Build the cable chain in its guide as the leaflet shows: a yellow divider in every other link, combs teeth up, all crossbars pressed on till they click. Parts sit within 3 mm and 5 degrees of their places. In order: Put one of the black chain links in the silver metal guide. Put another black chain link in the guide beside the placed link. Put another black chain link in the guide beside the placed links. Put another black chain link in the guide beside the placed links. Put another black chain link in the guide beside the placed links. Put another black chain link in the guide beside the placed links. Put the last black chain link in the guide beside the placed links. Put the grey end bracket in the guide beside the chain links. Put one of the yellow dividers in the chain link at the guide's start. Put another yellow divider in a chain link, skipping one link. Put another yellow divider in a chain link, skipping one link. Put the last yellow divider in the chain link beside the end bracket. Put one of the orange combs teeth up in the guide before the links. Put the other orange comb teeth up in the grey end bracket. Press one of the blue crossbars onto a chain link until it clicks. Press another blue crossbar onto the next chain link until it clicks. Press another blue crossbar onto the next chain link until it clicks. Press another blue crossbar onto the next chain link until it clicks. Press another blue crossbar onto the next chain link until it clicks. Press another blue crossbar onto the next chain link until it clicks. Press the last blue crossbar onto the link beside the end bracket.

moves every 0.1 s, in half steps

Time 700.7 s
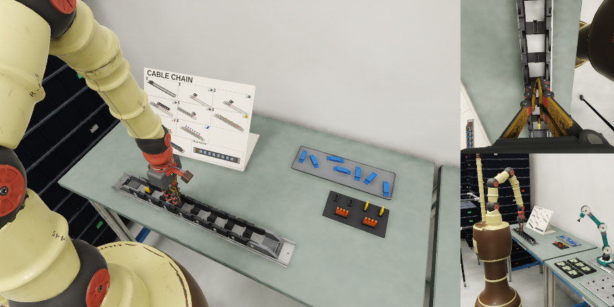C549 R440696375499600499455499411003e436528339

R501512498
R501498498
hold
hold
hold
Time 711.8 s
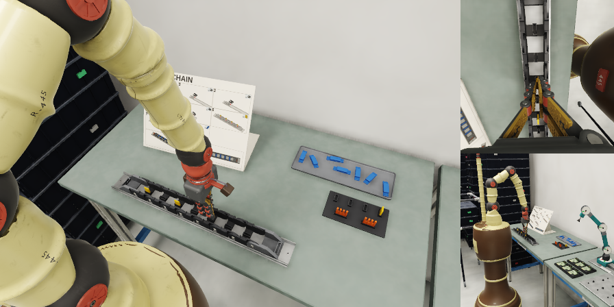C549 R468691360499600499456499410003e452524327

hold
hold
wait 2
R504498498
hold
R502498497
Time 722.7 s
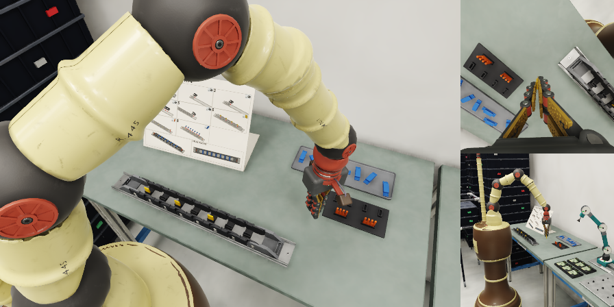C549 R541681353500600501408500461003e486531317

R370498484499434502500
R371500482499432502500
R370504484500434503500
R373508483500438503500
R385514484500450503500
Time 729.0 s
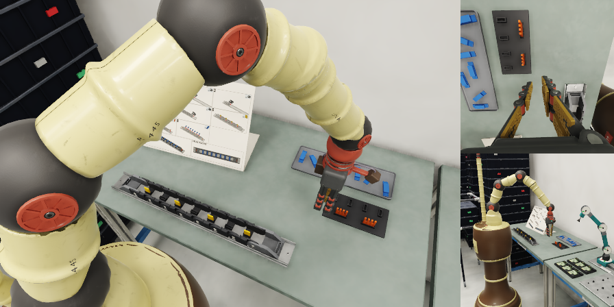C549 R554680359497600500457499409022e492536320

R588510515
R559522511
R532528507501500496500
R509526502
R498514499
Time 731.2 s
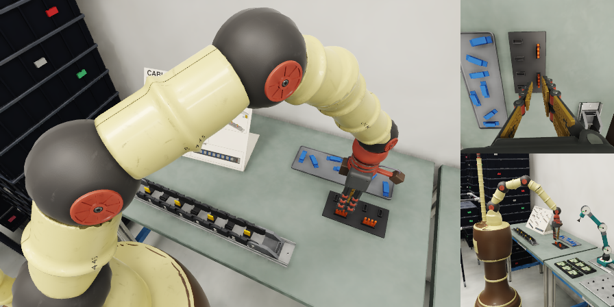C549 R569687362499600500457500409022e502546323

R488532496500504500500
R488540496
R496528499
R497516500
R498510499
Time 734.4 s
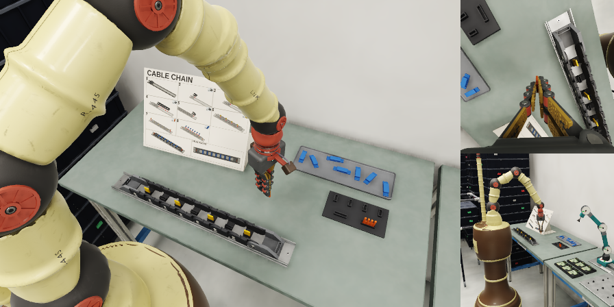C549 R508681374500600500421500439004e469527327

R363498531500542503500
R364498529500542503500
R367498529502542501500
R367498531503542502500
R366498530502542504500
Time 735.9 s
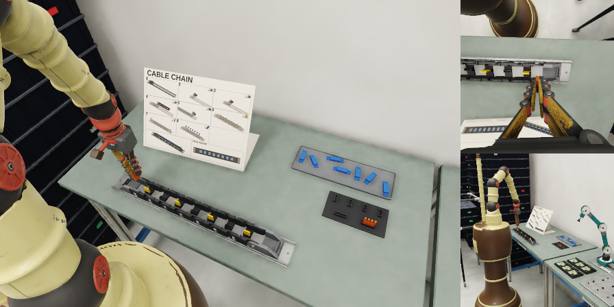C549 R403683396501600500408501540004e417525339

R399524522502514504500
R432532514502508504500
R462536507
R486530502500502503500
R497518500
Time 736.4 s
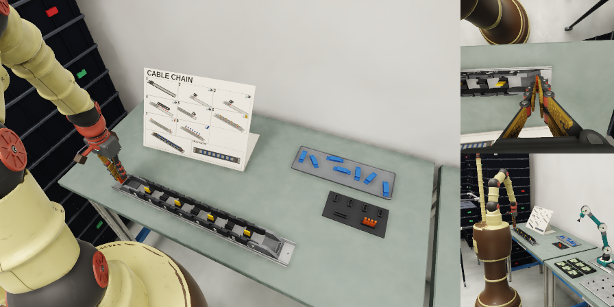C549 R390691399500600500411500545004e408532346

R500506500
R501500498
hold
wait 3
R504498498
hold
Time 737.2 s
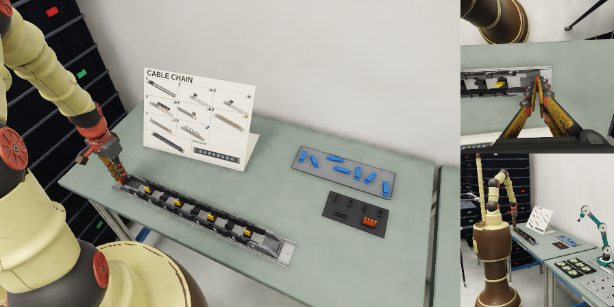C549 R391692399500600500411500545004e408533347

hold
R502496497
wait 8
R500498500
R499500502
R498502499
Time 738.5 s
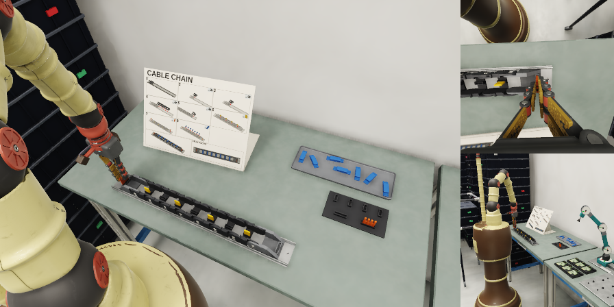C549 R391693400500600500411500545004e408533347

R500504497502500501500
R501506496
R502508497
R501510498
R501510498
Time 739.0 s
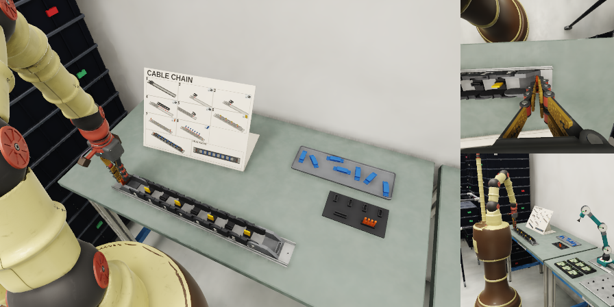C549 R391695400499600501411499545004e408535349

R500508497
R500508497
R501510496
R501496498
hold
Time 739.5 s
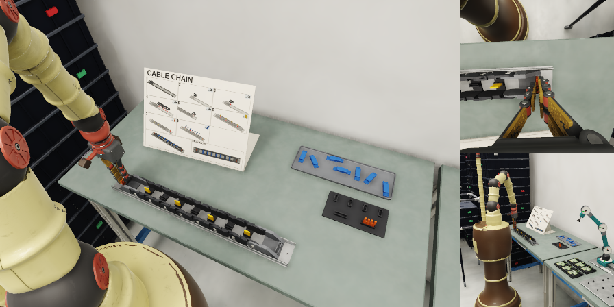C549 R391696400499600501411499545004e407536349

R500498497
hold
hold
hold
R500498497500500500510
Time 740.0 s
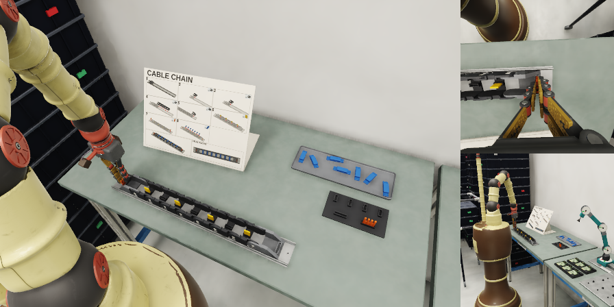C549 R391696400500600501411499545004e407536349

R501498496500500500506
hold
hold
R501496498
hold
hold
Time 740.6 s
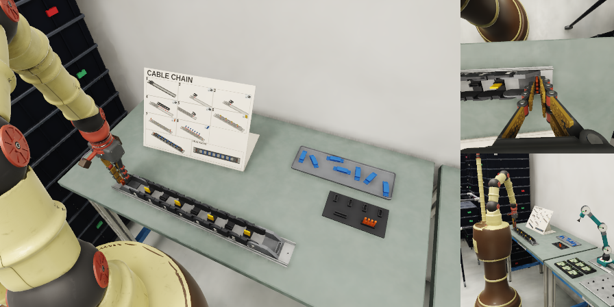C549 R391696400500600501411499545012e407536349

hold
R504470495
R515446493500500500510
R551442485500502500500
R590460472500504500500
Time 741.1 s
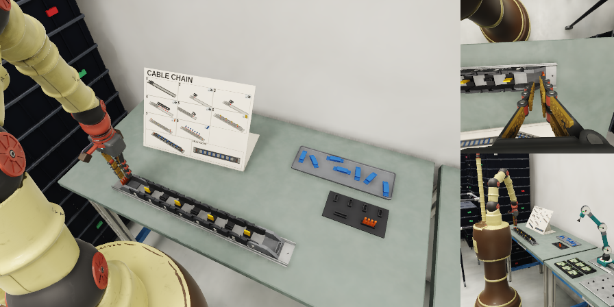C549 R398688398500600501411499546012e411530344

R618474468500510500500
R631482465500516500500
R635488463498524499500
R635492463498530499500
R635492463500534497500
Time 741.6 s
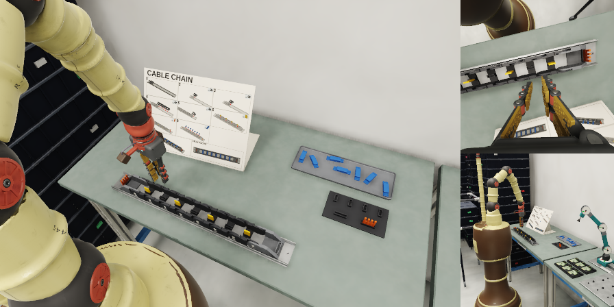C549 R431684390498600501422498562022e429524337

R635492463500536497500
R636494461498538496500
R636494461498540496500
R635494463500540497500
R636492464500538497500
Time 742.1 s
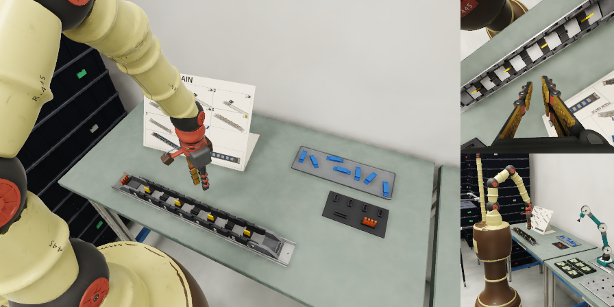C549 R466683381498600501447498585022e446523332

R637492462498538496500
R636494464498538496500
R635494463498538496500
R636494461500540497500
R637494462500540497500
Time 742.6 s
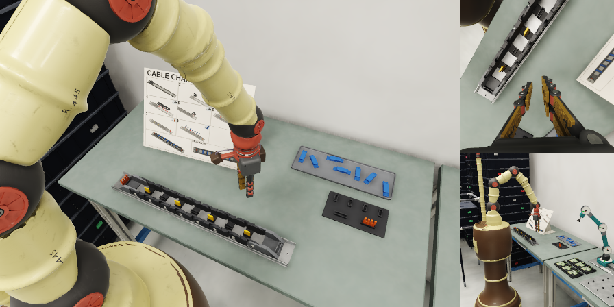C549 R502682373499600501479498598022e464525327

R637492462498538499500
R636492464497538498500
R636494464498540496500
R635494463498538496500
R635494463500538497500
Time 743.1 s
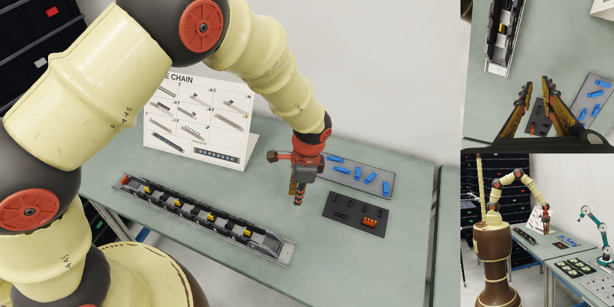C549 R537681364499600501513499599022e482530323

R635492465500538497500
R635496465500536497500
R635498465498532496500
R631502465498526496500
R618508468500518497500
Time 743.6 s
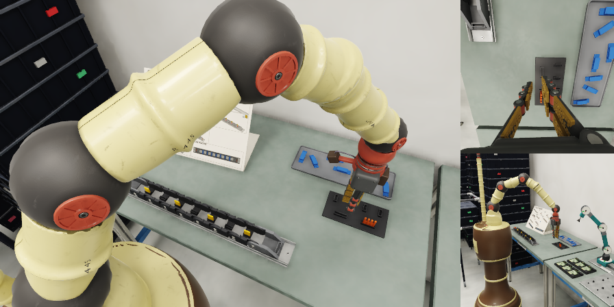C549 R572681355499600501540500591022e500541319

R600518472500512497500
R570528482
R540532490500502497500
R516526495
R504518498
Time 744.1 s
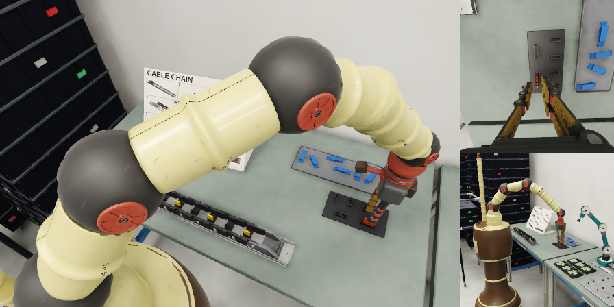C549 R586689352499600501544500590022e511552318

hold
hold
hold
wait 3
R494496501
R492496501
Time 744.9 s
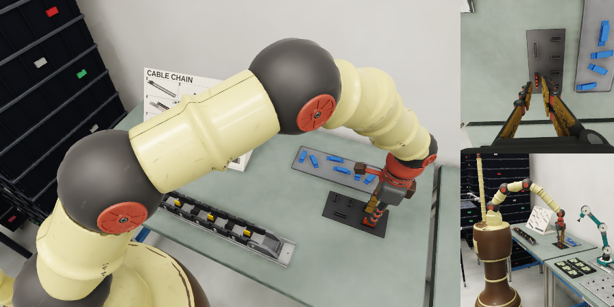C549 R585689352500600501544500590022e511552319

hold
hold
R498496499
hold
R498496499
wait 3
R500506497
R502518494
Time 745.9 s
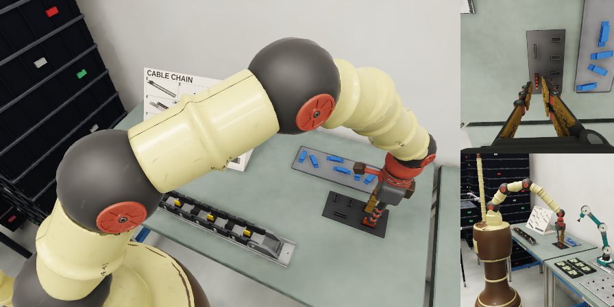C549 R585690352500600501544499590022e511553319

R501526496
R500526497
R496518499
R496508499
R496500499
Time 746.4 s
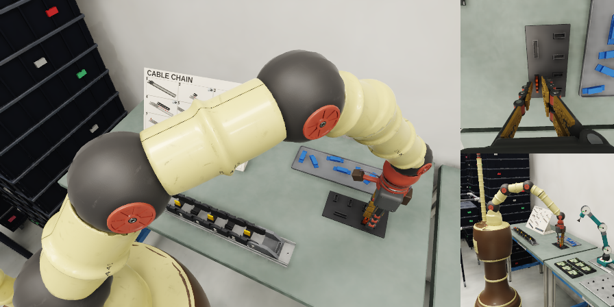C549 R586696352500600501544500590022e513557319

hold
R498498499500502500478
hold
hold
hold
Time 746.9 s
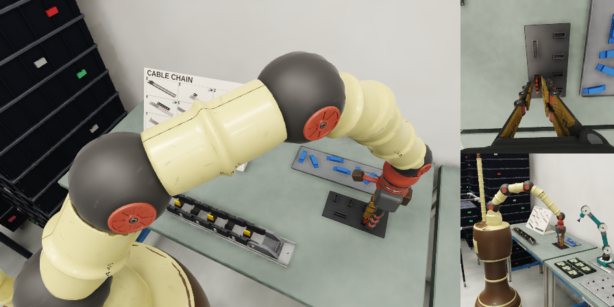C549 R586697352500600501545500589019e513557319

hold
hold
hold
hold
hold
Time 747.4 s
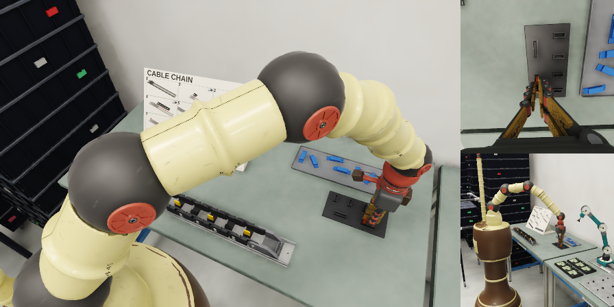C549 R586697352500600501545500589004e513557319

hold
R496468499
R490440497
R460426490500510497500
R423438483500524500500
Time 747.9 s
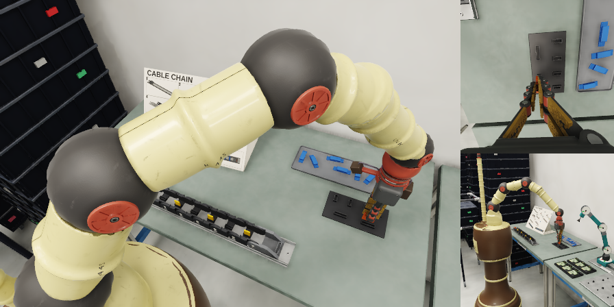C549 R581686351501600501549499587004e509549318

R404458479500544500500
R403474480500560503500
R405490480499568504500
R408492479499570504500
R407496478499570502500
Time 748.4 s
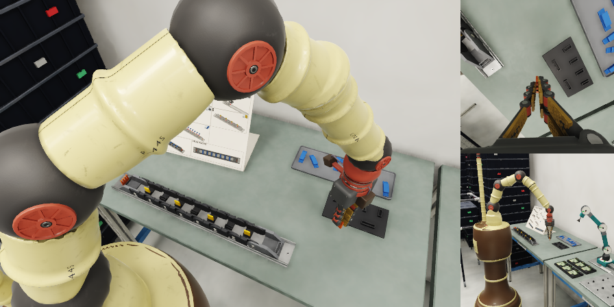C549 R557681345500600500588500548004e494535314

R407496481500570500500
R405498480499570502500
R407500478499570502500
R408504479499568502500
R407508481500566503500
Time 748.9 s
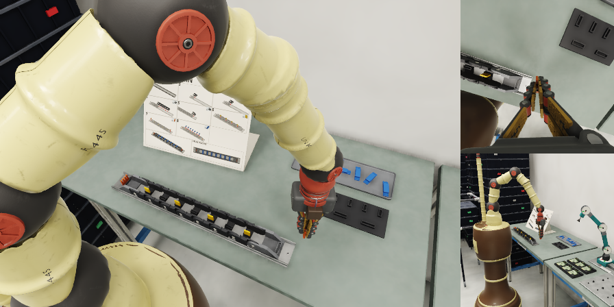C549 R533682340500600499599500487004e482527311

R411512482502560501500
R419520482500552500500
R441530486500534500500
R464538491499518502500
R485532497
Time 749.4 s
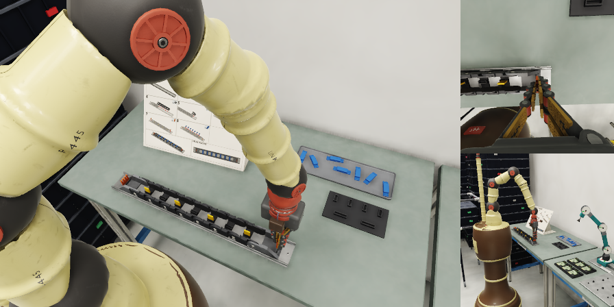C549 R517690336499600499589500455004e477526312

R494520498
R498506499
hold
hold
hold
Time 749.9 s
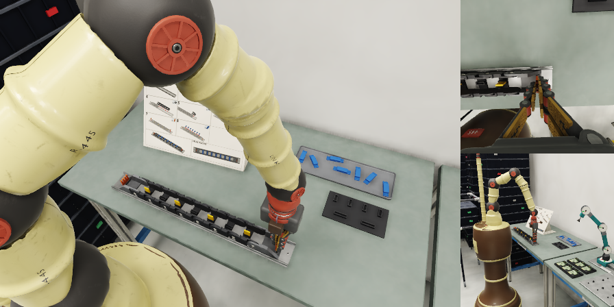C549 R517692336499600499590500455004e479528313

R497496500500502500500
hold
hold
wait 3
R498500496
R500504493501498498500
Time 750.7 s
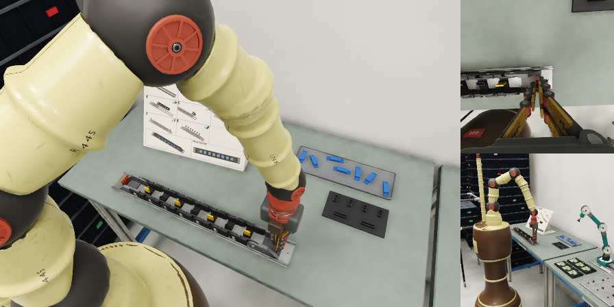C549 R517692336499600499589500455004e479528313

R499504494
R498504496
R497506498
R498508499
R498508499
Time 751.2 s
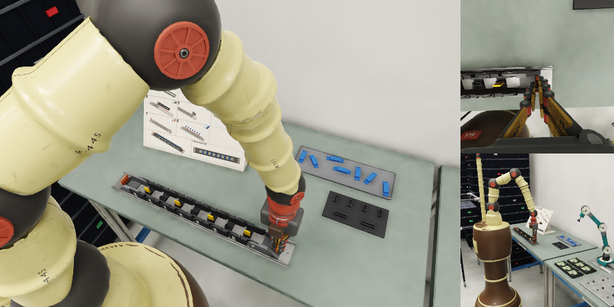C549 R518694335500600500590500455004e480530313

R498508499
R497508500
R497508500
R498496499
R497496498
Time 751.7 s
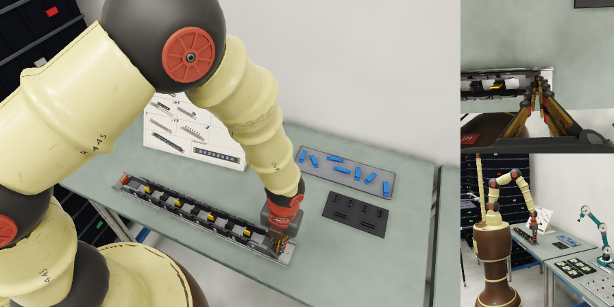C549 R517696335500600500590500455004e481531313

hold
hold
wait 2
R498498499500500500510
R497498500500500500506
hold
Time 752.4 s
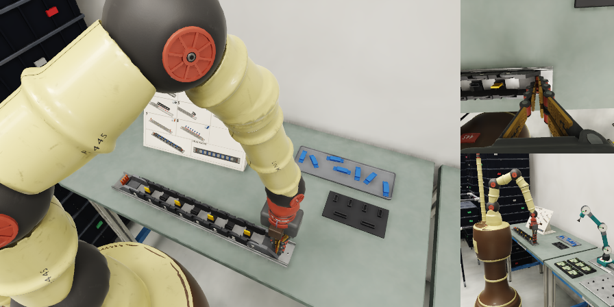C549 R517696335500600500590500455006e481531313

hold
R498496499
hold
hold
hold
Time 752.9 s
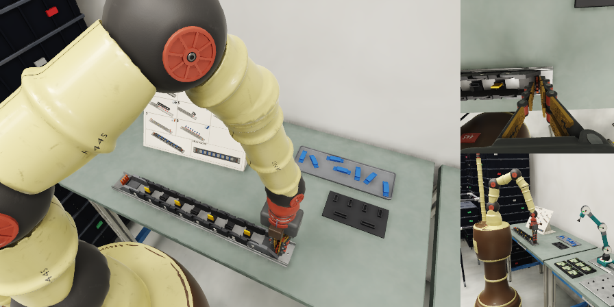C549 R517696335500600500590500455012e481531314

R499472502
R502450507500500500516
R519446539500498500500
R533460569500494500500
R551474600500484500500
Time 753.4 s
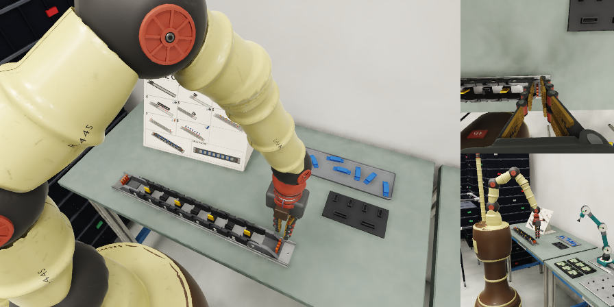C549 R522686345500600500591500458018e478527314

R556484609500478500500
R557490612500472500500
R556490609500470500500
R555492608503470500500
R555492608503470500500
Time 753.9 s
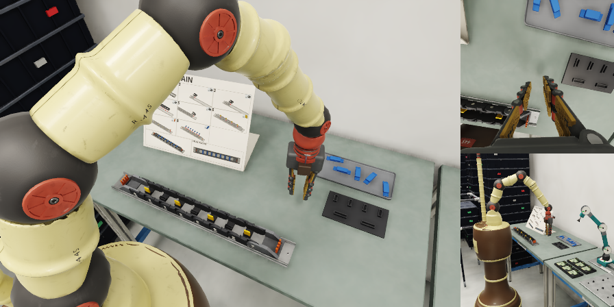C549 R537685375499600499598500482028e484535329

R556494609503470500500
R557496612501470498500
R555502610501470498500
R554506609504470498500
R550512597504476498500
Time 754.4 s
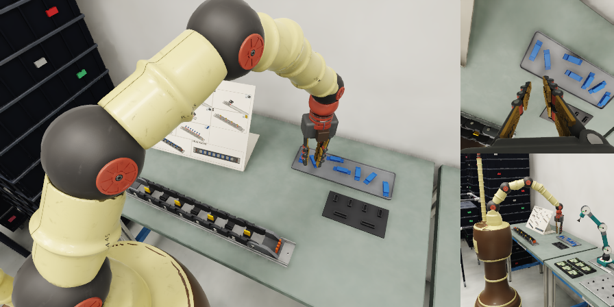C549 R552686404499600499600501510028e492550344

R542516581502484497500
R527526555501490498500
R515530531
R504526511
R500514503
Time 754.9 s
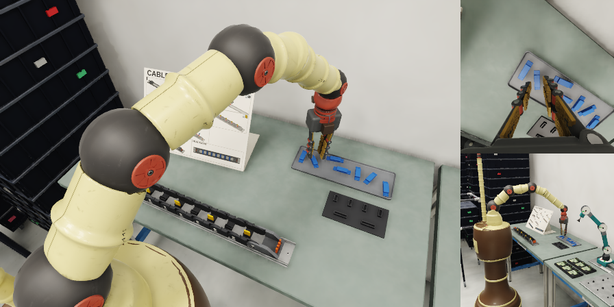C549 R558693415500600499599501516028e497563352

R497504498
hold
hold
R498498499
hold
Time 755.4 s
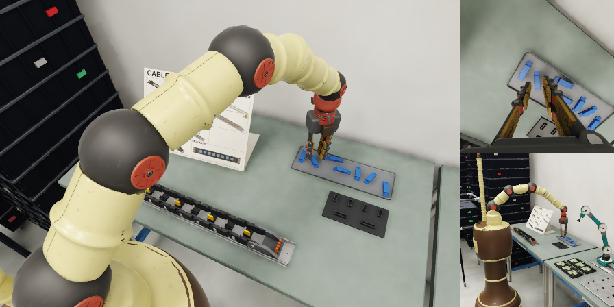C549 R558694415500600499599500516028e497564353

hold
hold
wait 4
R495512496
R494526495501502498500
R495528496
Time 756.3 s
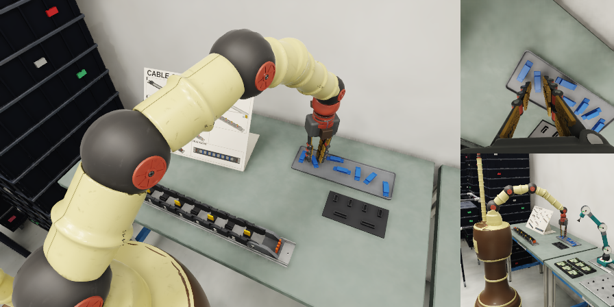C549 R557698414500600500599500515028e497565353

R498516499
R498506499
hold
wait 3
R497496498500500500480
hold
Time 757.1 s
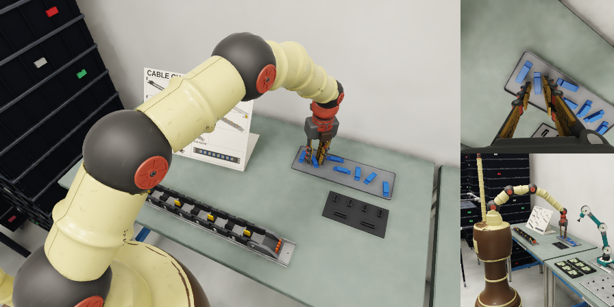C549 R557700414500600500599500515028e498567353

hold
hold
hold
hold
hold
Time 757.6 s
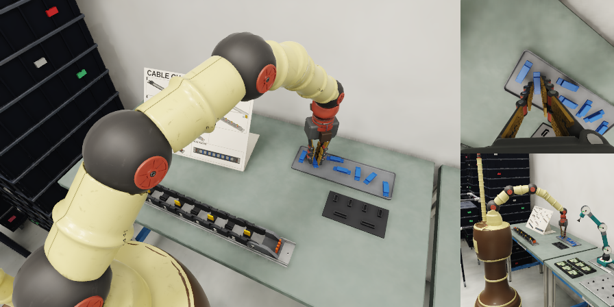C549 R557700414500600500599500515015e498567353

hold
hold
hold
R496470499
R490442497
R462426494500496500500
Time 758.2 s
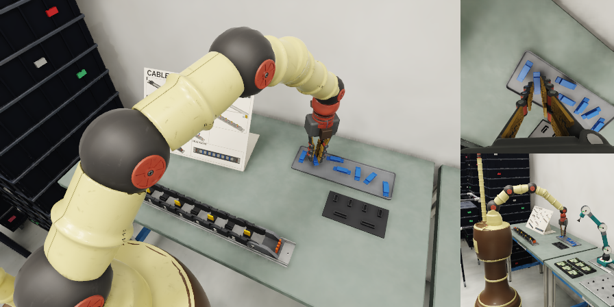C549 R557695414501600500599499515015e496563352

R423436486499488502500
R391452482500474500500
R374466479499460502500
R372480478499446502500
R378486480499436502500
